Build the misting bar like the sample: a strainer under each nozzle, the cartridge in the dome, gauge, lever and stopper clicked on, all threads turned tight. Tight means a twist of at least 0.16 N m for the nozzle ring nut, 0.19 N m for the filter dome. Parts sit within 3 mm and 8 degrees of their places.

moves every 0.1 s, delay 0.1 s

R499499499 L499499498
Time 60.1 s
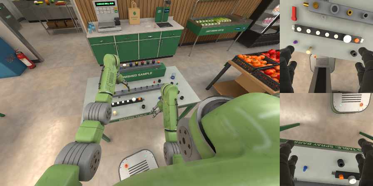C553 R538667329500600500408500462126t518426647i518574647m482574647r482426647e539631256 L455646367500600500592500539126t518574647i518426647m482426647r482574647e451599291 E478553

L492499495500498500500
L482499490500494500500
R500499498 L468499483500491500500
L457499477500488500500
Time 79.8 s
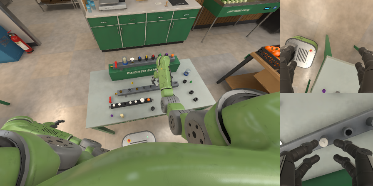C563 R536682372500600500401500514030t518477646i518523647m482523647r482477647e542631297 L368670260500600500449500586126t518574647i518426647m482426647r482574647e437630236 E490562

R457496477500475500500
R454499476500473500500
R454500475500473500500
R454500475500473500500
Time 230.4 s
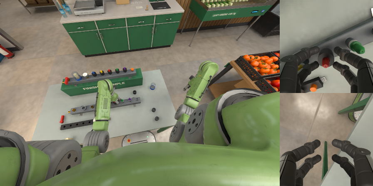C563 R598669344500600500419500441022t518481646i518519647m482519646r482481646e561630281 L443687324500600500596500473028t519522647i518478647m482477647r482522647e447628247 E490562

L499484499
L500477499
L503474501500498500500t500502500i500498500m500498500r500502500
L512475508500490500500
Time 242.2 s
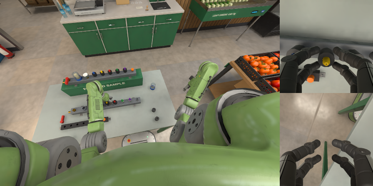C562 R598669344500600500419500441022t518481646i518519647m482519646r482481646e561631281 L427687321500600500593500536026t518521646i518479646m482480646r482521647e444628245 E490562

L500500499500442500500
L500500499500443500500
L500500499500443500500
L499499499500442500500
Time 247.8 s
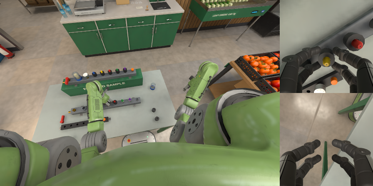C562 R598669344500600500419500441022t518481646i518519647m482519646r482481646e561631281 L427687321500600500592500461027t518522647i518479647m482479647r482522647e444627246 E490562

L499500499500482500500i500501500r500499500
L500500499500460500500i500501500
L500500499500448500500
L500500498500446500500
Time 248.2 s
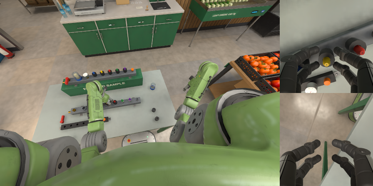C562 R598669344500600500419500441022t518481646i518519647m482519646r482481646e561631281 L427687321500600500599500489028t518522646i518478647m482478646r482522647e444628246 E490562

L499499499500446500500
L499499499500446500500
L500500499500446500500
L500500499500446500500
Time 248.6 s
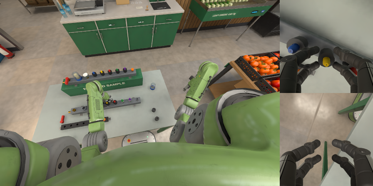C562 R598669344500600500419500441022t518481646i518519647m482519646r482481646e561631281 L427687321500600500569500573028t518522646i518478647m482478646r482521647e444632246 E490562

L500500499500446500500
L499499499500446500500
L499499499500446500500
L500500499499446500500
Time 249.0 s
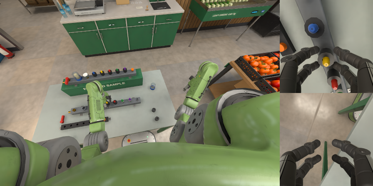C562 R598669344500600500419500441022t518481646i518519647m482519646r482481646e561631281 L427687321500600501494499600028t518522646i518478647m482478646r482521647e444634246 E490562

L500500499499446500500
L500500499500446500500
L499499499500446500500
L499499499500445500500
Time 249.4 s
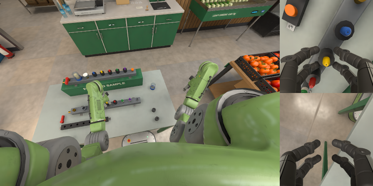C563 R598669344500600500419500441022t518481646i518519647m482519646r482481646e561631281 L427687321500600500430500571028t518522646i518478647m482478646r482521647e444636246 E490562

L499499499500445500500
L500500499500446500500
L500500499500446500500
L500500499500446500500
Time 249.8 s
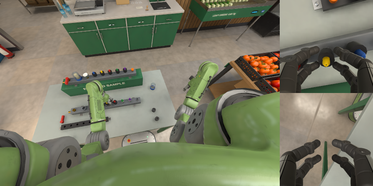C562 R598669344500600500419500441022t518481646i518519647m482519646r482481646e561631281 L427687321500600500400500496028t518522646i518478647m482478646r482521647e444638247 E490562

L499499499500446500500
L499499499500446500500
L499500499500446500500
L500500499500446500500
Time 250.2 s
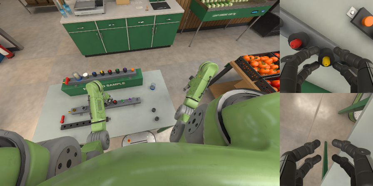C562 R598669344500600500419500441022t518481646i518519647m482519646r482481646e561631281 L427687321500600500443500418028t518522646i518478647m482478646r482521647e444640247 E490562

L500499499500446500500
L500500499500446500500t500499500i500502500m500501500r500498500
L499500499500446500500t500495500i500505500m500504500r500495500
L499500498500447500500i500505500r500495500
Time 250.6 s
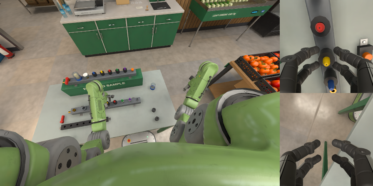C562 R598669344500600500419500441022t518481646i518519647m482519646r482481646e561631281 L427687321500600500511500401027t518522646i518478647m482478646r482521647e444642248 E490562

L500499499501464500500t500495500i500505500m500504500r500495500
L500499499501486500500t500496500i500504500m500504500r500496500
L499499499500502500500t500498499i500504499m500503499r500496499
L499500499500511500500t500489495i500516493m500515494r500484493
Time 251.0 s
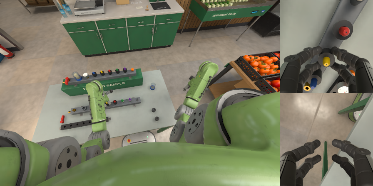C562 R598669344500600500419500441022t518481646i518519647m482519646r482481646e561631281 L427687321500600500559500419016t518516647i518484647m482483646r482516647e444642248 E490562

L499500499500528500500t500485493i500523489m500522490r500477489
L500499499500546500500t500487494i500520491m500518492r500480490
L500499499500555500500t500488495i500519491m500518492r500480491
L500498499500557499500t499487494i500520490m500519491r500479490
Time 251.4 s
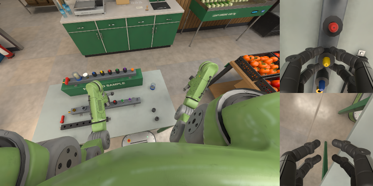C563 R598669344500600500419500441022t518481646i518519647m482519646r482481646e561631280 L427688321500600500523500403009t519513645i518488645m482487645r482512645e444642247 E490562

L500498499500557499500t499486494i500522489m500520490r500478489
L500498499500557500500t499487494i500521489
L500498499501557500500t499488494i500520490m500518491r500480490
L500498499501557500500t499489495i500519491m500517492r500481491
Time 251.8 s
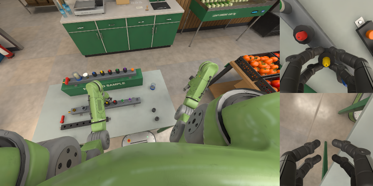C563 R598669344500600500419500441022t518481646i518519647m482519646r482481646e561631280 L427688321500600499433500426008t519512645i518488645m482488645r482512645e444640247 E490562

L499498499500557500500i500518492m500516493r500482492
L499498499500557500500t499490496i500517492
L499498499500558500500m500515493r500483492
L500498499500557500500t499491496i500517492
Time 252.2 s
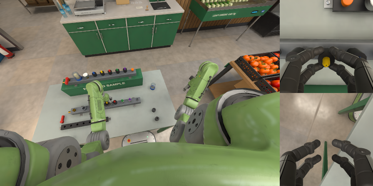C563 R598669344500600500419500441022t518481646i518519647m482519646r482481646e561631281 L427688321500600500400500504008t519512645i518488645m482487645r482512645e444638247 E490562

L499498499501557500500i500516493m500514494r500484493
L499499499501557500500t499491496i500515493r500485493
L500498499500557500500t499492496m500513494
Re500501501 L499498499500557500500e500490500
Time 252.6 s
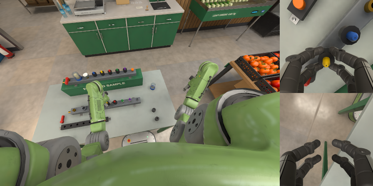C563 R598669344500600500419500441022t518481646i518519647m482519646r482481646e561631281 L427688321500600500438500578009t519512645i518487645m482487645r482512645e444636246 E490562

L499498499500557500500
L499498499501557500500
L499498499501557500500t500490495i500516492m500515493r500483492
L499498499501557500500
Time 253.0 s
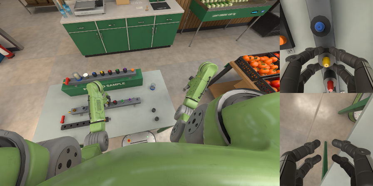C563 R598670344500600500419500441022t518481646i518519647m482519646r482481646e561632281 L427689321500600500509500600009t519512645i518488645m482487645r482512645e444634246 E490562

L499498499500557500500i500517492m500516493
L499498499500557500500t499489495i500518491r500481491
L500498500500558500500i500519491m500517492
L500498499501558500500
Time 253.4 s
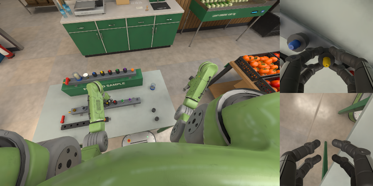C563 R598670344500600500419500441022t518481646i518519647m482519646r482481646e561632281 L427689321500600500587500549008t519512645i518488645m482488645r482512645e444631246 E490562

L499498499501557499500
L500498499500555500500t499491496i500516493m500514494r500484493
L500498499500539500500t500496499i500507498m500506498r500493498
L500498499500517500500t500501500i500499500m500499500r500501500
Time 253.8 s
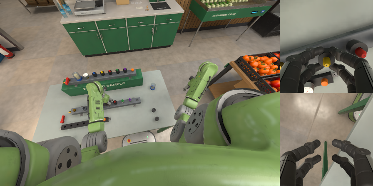C563 R598670344500600500419500441022t518481646i518519647m482519646r482481646e561632281 L427689321500600500595500469008t519512645i518488645m482488645r482512645e444629245 E490562

L500498499500504500500i500499500m500499500
Lt500501499i500499499m500498499r500501499
Lt500502499i500499499m500498499r500501499
Lt500504500i500497500m500497500r500503500
Li500496500m500497500r500503500
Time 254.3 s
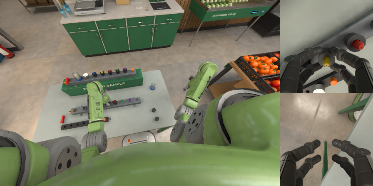C563 R598670344500600500419500441022t518481646i518519647m482519646r482481646e561632281 L427689321500600500592500462013t520514645i518485645m482485645r482515646e444628246 E490562

Lr500503500
Li500499500
L499500499500487500500i500499500r500502500
L499500499500464500500t499502501i500498501m500499501
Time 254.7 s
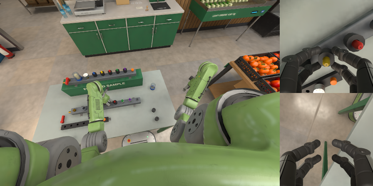C562 R598670344500600500419500441022t518481646i518519647m482519646r482481646e561632281 L427688321500600500592500462020t520518645i518482645m482482645r482518646e444628246 E490562

L499500499500448500500t499503501m500498501r500502501
L500500499500443500500t499503501i500498501m500498501r500502501
L500500498500443500500i500498500m500498501
L500499499500443500500
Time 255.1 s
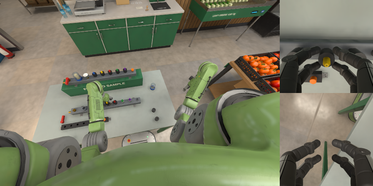C562 R598670344500600500419500441022t518481646i518519647m482519646r482481646e561632281 L427688321500600500592500539025t519520646i518480646m482480646r482520646e444631246 E490562

L500499499500442500500i500499500r500501500
L499500499500443500500
L499500499500443500500
L499500499500442500500
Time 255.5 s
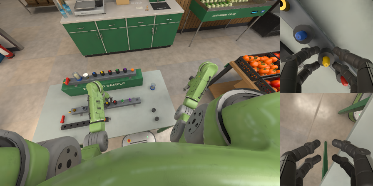C562 R598670344500600500419500441022t518481646i518519647m482519646r482481646e561632281 L427688321500600500529500596026t518521646i518479646m482479646r482521646e444634246 E490562

L500499499500442500500
L500499499500443500500
L500499499500443500500
L500500499500443500500
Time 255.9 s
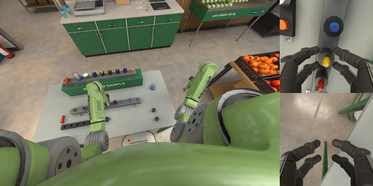C562 R598670344500600500419500441022t518481646i518519647m482519646r482481646e561632281 L427688321500600500446500584026t518521646i518479646m482479646r482522646e444636246 E490562

L499500499500442500500
L499500499500442500500
L499499499500443500500
L500499499500443500500
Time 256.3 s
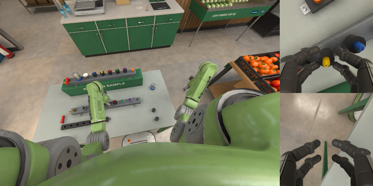C562 R598670344500600500419500441022t518481646i518519647m482519646r482481646e561632281 L427688321499600500401499512026t518521646i518479646m482479646r482522646e444639247 E490562

L500500499500442500500
L500500499500442500500
L500499499500443499500
L499499499500443499500
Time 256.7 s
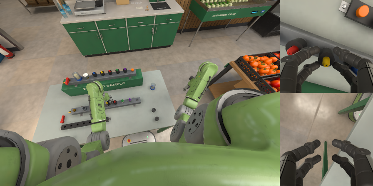C562 R598670344500600500419500441022t518481646i518519647m482519646r482481646e561632281 L427688321499600500420499440026t518521646i518479646m482479646r482522646e444640247 E490562

L499500499500442500500t500496500i500504500m500504500r500495500
L499500499500443500500
L500500499500456500500i500504500m500505500
L500500499500479500500t500496500i500504500m500504500r500496500
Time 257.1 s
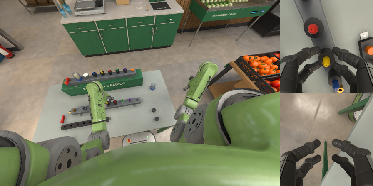C563 R598670344500600500419500441022t518481646i518519647m482519646r482481646e561632281 L427688321500600500503500400020t518518646i518482646m482482646r482518647e444642247 E490562

L500499499500498500500t500497499i500505498m500505498r500494498
L499499499500508500500t500487495i500519492m500519492r500480492
L499500499500522500500t500478489i500531483m500532482r500468482
L500499499500540500500t500477488i500532482m500533481r500468481
